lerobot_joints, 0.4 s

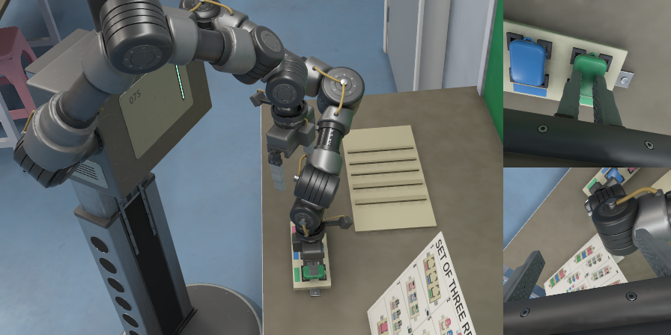R joints 143 -8 -131 102 -32 42 -157, 457 8 421, 0 0 -100, 0 100 0, 110. L joints 72 7 -107 87 -70 -16 21, 454 56 39, 0 0 -100, 52 -86 0, 15. Torso joints 843. Camera 986 -834 1349, -44 59 -68, 85 52 -11
{"right_j1.pos": 142.7, "right_j2.pos": -7.9, "right_j3.pos": -130.9, "right_j4.pos": 101.7, "right_j5.pos": -31.6, "right_j6.pos": 42.4, "right_j7.pos": -157.2, "right_grip.pos": 100, "left_j1.pos": 72.4, "left_j2.pos": 6.6, "left_j3.pos": -106.6, "left_j4.pos": 86.6, "left_j5.pos": -70.3, "left_j6.pos": -16.3, "left_j7.pos": 20.9, "left_grip.pos": 14, "t1.pos": 843.3}

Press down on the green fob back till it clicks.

{"right_j1.pos": 142.4, "right_j2.pos": -8.0, "right_j3.pos": -131.2, "right_j4.pos": 101.1, "right_j5.pos": -31.6, "right_j6.pos": 42.7, "right_j7.pos": -157.6, "right_grip.pos": 100, "left_j1.pos": 71.1, "left_j2.pos": 6.1, "left_j3.pos": -107.4, "left_j4.pos": 83.8, "left_j5.pos": -68.6, "left_j6.pos": -16.5, "left_j7.pos": 18.6, "left_grip.pos": 14, "t1.pos": 843.0}
